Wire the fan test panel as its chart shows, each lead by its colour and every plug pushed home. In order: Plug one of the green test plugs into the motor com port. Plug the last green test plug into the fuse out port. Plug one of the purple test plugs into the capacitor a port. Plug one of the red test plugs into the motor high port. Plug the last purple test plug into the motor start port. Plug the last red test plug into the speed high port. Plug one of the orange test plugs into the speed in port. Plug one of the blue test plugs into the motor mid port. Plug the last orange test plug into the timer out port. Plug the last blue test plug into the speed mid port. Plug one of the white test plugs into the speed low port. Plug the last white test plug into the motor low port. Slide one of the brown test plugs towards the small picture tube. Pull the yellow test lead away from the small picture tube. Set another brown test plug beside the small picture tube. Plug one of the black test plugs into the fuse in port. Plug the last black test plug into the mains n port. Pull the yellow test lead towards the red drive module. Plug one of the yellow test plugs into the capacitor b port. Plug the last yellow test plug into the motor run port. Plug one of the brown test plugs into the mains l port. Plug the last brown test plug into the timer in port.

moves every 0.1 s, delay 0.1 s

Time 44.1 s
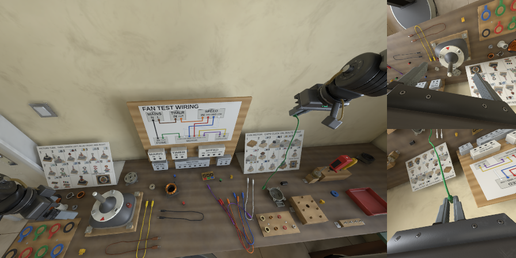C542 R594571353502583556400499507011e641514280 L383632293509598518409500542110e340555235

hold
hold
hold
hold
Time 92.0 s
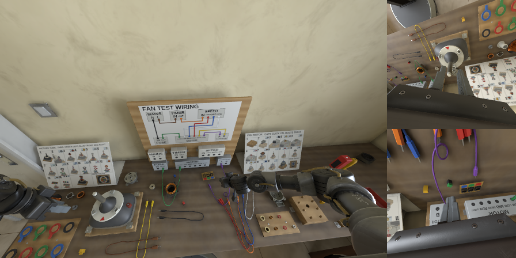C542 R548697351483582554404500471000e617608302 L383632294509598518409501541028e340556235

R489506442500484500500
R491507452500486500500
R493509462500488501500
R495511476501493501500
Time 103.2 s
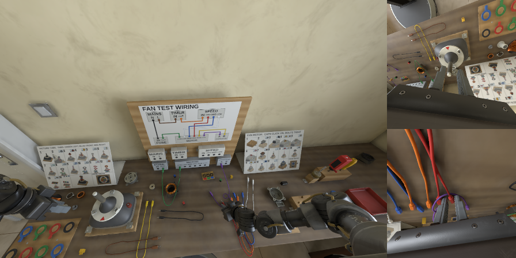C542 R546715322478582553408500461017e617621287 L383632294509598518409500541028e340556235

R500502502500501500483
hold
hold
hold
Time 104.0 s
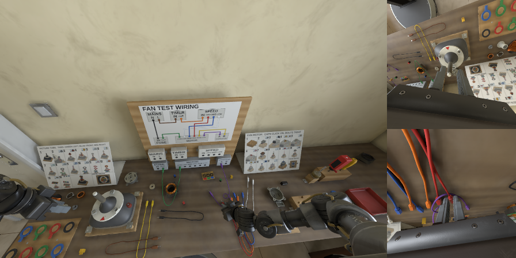C542 R546715322478582553408499462011e617621287 L383632294509598518409501541028e340556235

R498485504497501499500
R488477509495500499500
R477473514495498499500
R464475522499496499500
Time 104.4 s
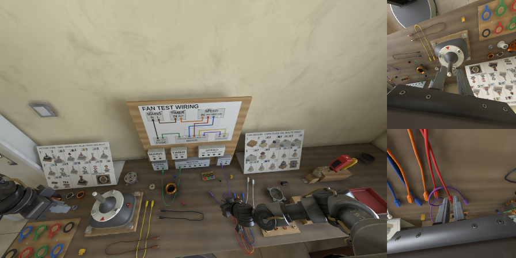C542 R543709324479584549407499462011e618618289 L383632294509598518409500541028e340556235

R457481529503495499500e471501526
R454486535508497498500e462505525
R455488537511499498500e458507522
R458490539511503498500e456510518
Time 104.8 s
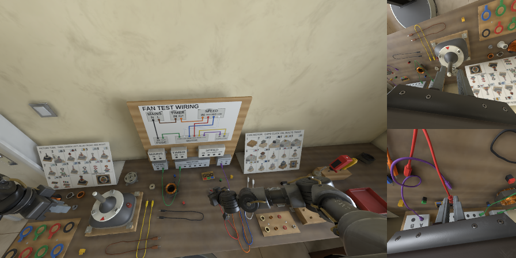C542 R526701336478582553409503458011e608618299 L383632293509598518409500541028e340556235

R463491541509508499500e456510514
R474491541505514502500
R486493541501519504500
R495498539497520504500
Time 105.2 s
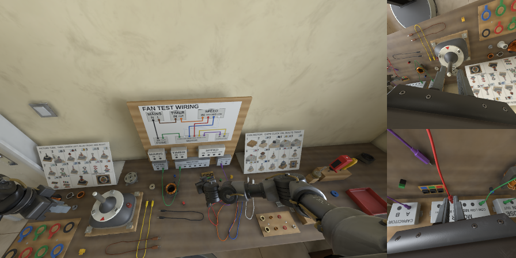C542 R513698353486576564404507471011e591622305 L383632294509598518409501541028e340556235

R496502537495519504500
R490507529496513503500
R482510522
R482509514500502500500
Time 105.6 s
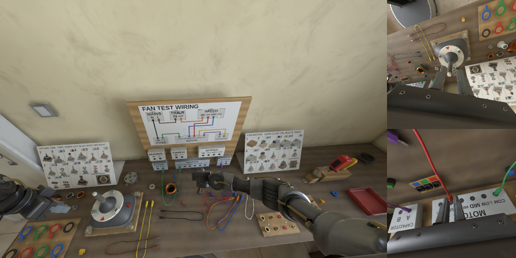C542 R510699367497579561400501493011e579627303 L383632293509598518409500541028e340556235

R486506509
R493503504
R497501502
hold
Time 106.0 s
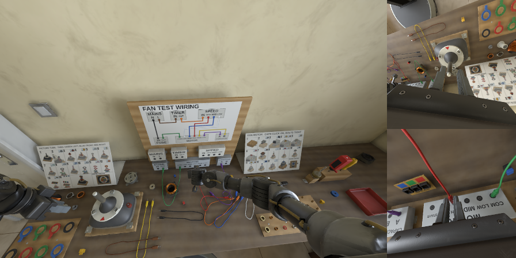C542 R505702371498579562400501494011e570627304 L383632294509598518409501541028e340556235

hold
hold
hold
hold
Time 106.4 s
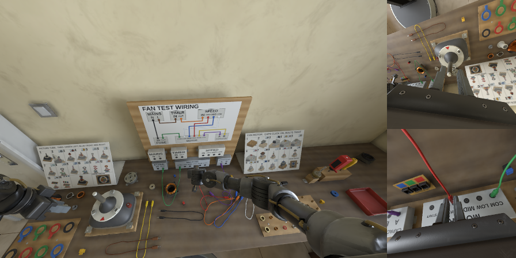C542 R505702371497579562400501494011e569627304 L383632294509598518409501541028e340556235

R500502501500500501500
R500503503
R500503505500500501500e497497504
R499502507
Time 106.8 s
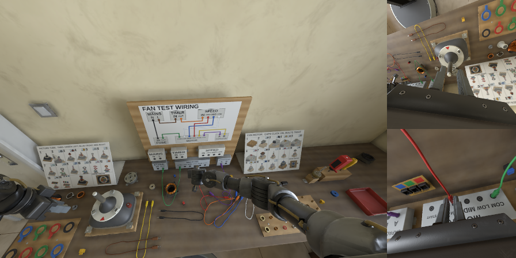C542 R504703371497579562400500494011e569627304 L383632294509598518409501541028e340556235

R499502508
R499501509
R499499511
R499499513
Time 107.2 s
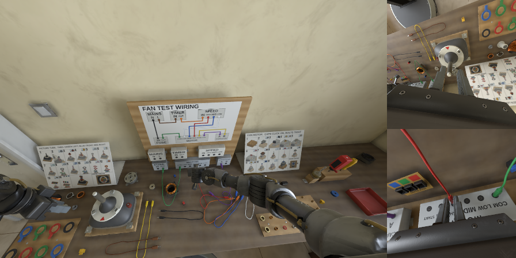C542 R504703375496579562400500494011e567626305 L383632294509598518409501541028e340556235

R499499518
R499499523
R500499522
R500499517
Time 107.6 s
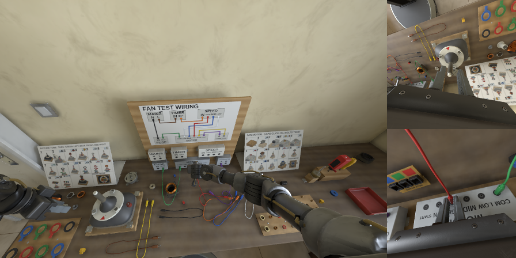C542 R503703380497580560400501493011e563625308 L383632294509598519409500541028e340556237

hold
hold
hold
R500500509
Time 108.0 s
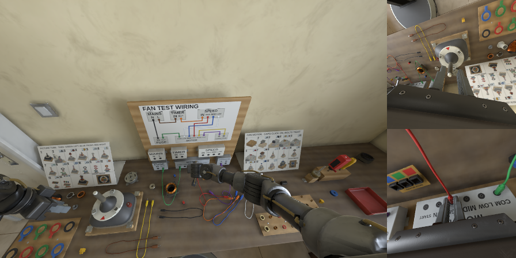C542 R503703380497581559400501493011e562625308 L383632294509598518409500541028e340556237

R501500503
R501501500
R500501498502500501517
R500501498
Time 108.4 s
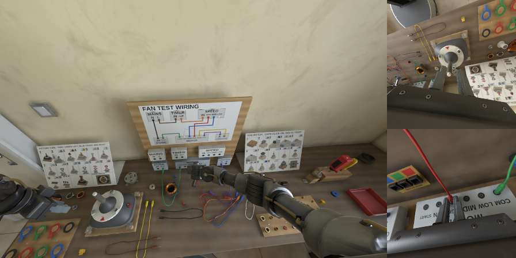C542 R504703377496579561400500494011e564625306 L383632293509598518409501541028e340556235

hold
hold
hold
hold
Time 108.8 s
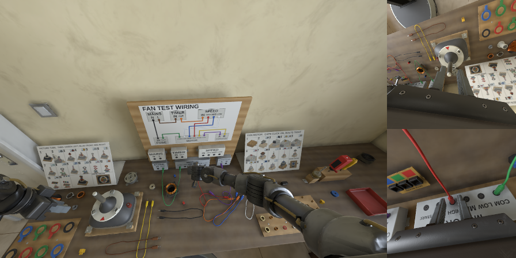C542 R504703377496578562400500494028e565626306 L383632294509598518409501541028e340556235

hold
hold
R501494494
R502488487500500500472
R505481477499499499500e525501498
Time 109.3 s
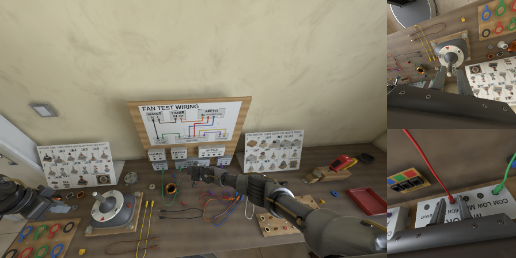C542 R504702376496578562400500494028e566626306 L383632293509598518409501541028e340556235

R508479469499496499500e533501496
R516485467497488499500e542500493
R523496468496482498500
R527505470496478498500
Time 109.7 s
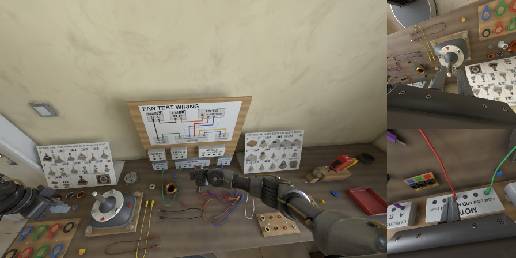C542 R508695364490580559401501483000e579626304 L383632294509598518409501541028e340556235

R527510470496477498500
R527511468497476499500
R526509467498477500500
R526506467499478501500e541484491
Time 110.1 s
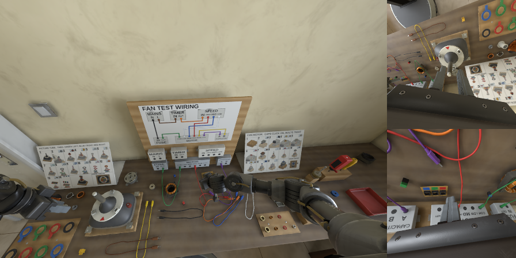C542 R519699351475583550412501452000e597623300 L383632293509598518409501541028e340556235

R525503470500479501500
R521503476501481501500
R516505482501485501500
R511507489501490501500
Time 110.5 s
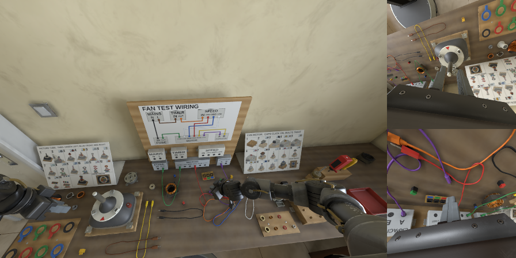C542 R527700341462583542427501432000e612618296 L383632294509598518409501541028e340556235

R506509494500495501500
R502508497500498501500
R500505499
hold
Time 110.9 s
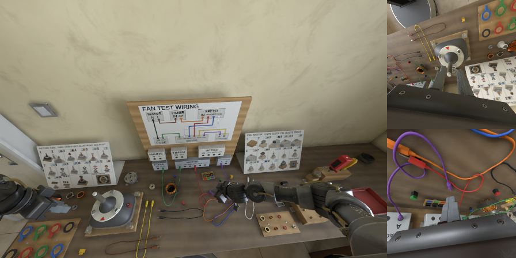C542 R531703337457582538434500425000e616617293 L383632293509598518409501541028e340556235

hold
hold
R496501504
R491502509
R485505514
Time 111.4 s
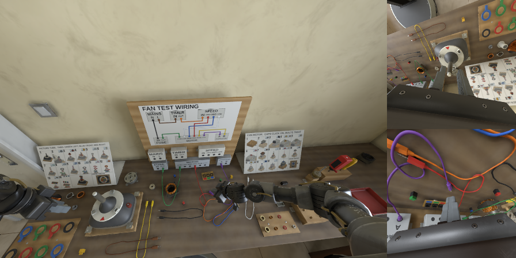C542 R530704338457582538434500425000e615617293 L383632294509598518409500541028e340556235

R482508517
R484515514
R491520509e480508506
R498517502
